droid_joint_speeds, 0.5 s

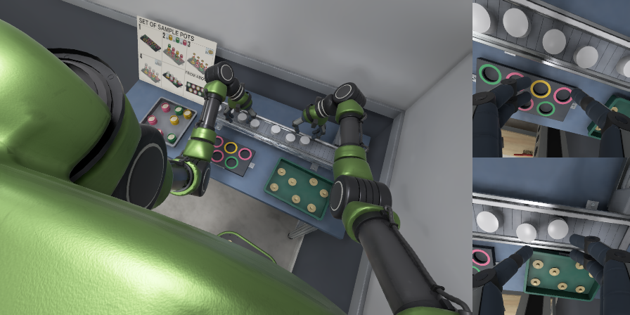R joints -20 41 47 40 -88 88, 636 58 151, 0 0 -100, 35 -94 0, 50, tips 0 -34 145, 12 33 147, -12 33 147. L joints 20 14 90 41 -101 99, 544 317 152, 0 0 -100, 34 -94 0, 53, tips 0 36 146, 12 -35 147, -12 -35 147. Torso joints 824. Base. Camera 86 35 928, 35 23 -91, 55 -84 0

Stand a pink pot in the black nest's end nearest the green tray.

[-0.01, 0.01, -0.03, 0.00, 0.01, 0.00, 0.60, 0.000, 0.000, 0.000, 0.000, 0.000, 0.000, 0.000, 0.000, 0.000, 0.01, 0.01, -0.02, 0.01, 0.00, -0.01, 0.57, 0.000, 0.000, 0.000, 0.000, 0.000, 0.000, 0.000, 0.000, 0.000, 0.000, 0.007, 0.060, 0.000]
